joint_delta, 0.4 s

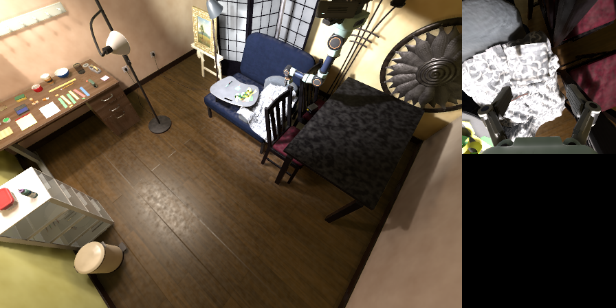R joints 70 -5 97 -12 -103 112, 47 -265 836, -25 12 -96, 9 99 10, 95. Torso joints 481. Base. Camera 1469 786 2246, -28 -43 -86, -83 56 -1

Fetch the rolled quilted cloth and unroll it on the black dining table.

R561511395489608445500 B500500500
